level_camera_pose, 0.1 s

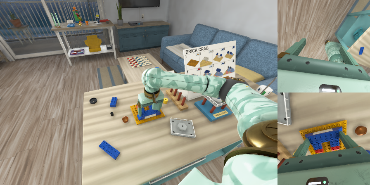R 56 461 370, -1 100 1, -94 0 -33, 95. L -554 217 57, 0 100 0, 83 0 56, 110. Base. Camera 1280, 0 67 75, 100 0 0
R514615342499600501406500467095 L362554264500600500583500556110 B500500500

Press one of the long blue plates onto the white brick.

R514617342500600500406500467085 L362554265500600500583500556110
